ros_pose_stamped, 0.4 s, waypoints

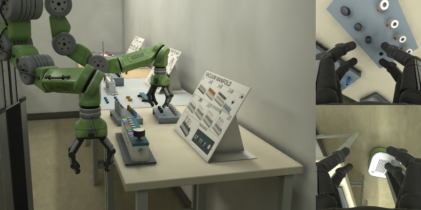R 367 -461 935, 0 0 -100, -96 -27 0, 68, tips 18 -42 146, 18 42 146, -18 42 146, -18 -42 147. L 512 363 929, 0 0 -100, 90 -43 0, 45, tips 19 31 147, 18 -31 146, -18 -31 146, -18 31 146. Base. Camera 634 -1548 1384, -7 97 -23, 100 7 0
right_pose: {position: {x: 0.3669, y: -0.4605, z: 0.9347}, orientation: {x: 0.797, y: -0.604, z: 0.000, w: 0.002}}
right_gripper: {position: 0.0677}
right_thumb: {thumb_x: 0.0184, thumb_y: -0.0421, thumb_z: 0.1464}
right_index: {index_x: 0.0184, index_y: 0.0416, index_z: 0.1463}
right_middle: {middle_x: -0.0184, middle_y: 0.0420, middle_z: 0.1462}
right_ring: {ring_x: -0.0184, ring_y: -0.0417, ring_z: 0.1466}
left_pose: {position: {x: 0.5121, y: 0.3633, z: 0.9288}, orientation: {x: 0.845, y: 0.535, z: -0.002, w: 0.001}}
left_gripper: {position: 0.0454}
left_thumb: {thumb_x: 0.0186, thumb_y: 0.0307, thumb_z: 0.1467}
left_index: {index_x: 0.0184, index_y: -0.0307, index_z: 0.1462}
left_middle: {middle_x: -0.0184, middle_y: -0.0307, middle_z: 0.1464}
left_ring: {ring_x: -0.0184, ring_y: 0.0307, ring_z: 0.1461}
base: {forward: 0.0000, left: 0.0000, turn_left: 0.000}

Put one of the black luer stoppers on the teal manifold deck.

right_pose: {position: {x: 0.3667, y: -0.4613, z: 0.9345}, orientation: {x: 0.797, y: -0.604, z: 0.000, w: 0.002}}
right_gripper: {position: 0.0682}
right_thumb: {thumb_x: 0.0184, thumb_y: -0.0423, thumb_z: 0.1464}
right_index: {index_x: 0.0184, index_y: 0.0424, index_z: 0.1463}
right_middle: {middle_x: -0.0184, middle_y: 0.0423, middle_z: 0.1462}
right_ring: {ring_x: -0.0184, ring_y: -0.0424, ring_z: 0.1466}
left_pose: {position: {x: 0.5119, y: 0.3626, z: 0.9235}, orientation: {x: 0.845, y: 0.535, z: -0.001, w: 0.001}}
left_gripper: {position: 0.0457}
left_index: {index_x: 0.0184, index_y: -0.0308, index_z: 0.1461}
left_middle: {middle_x: -0.0184, middle_y: -0.0310, middle_z: 0.1467}
left_ring: {ring_x: -0.0184, ring_y: 0.0306, ring_z: 0.1460}
base: {forward: 0.0002, left: 0.0000, turn_left: 0.000}
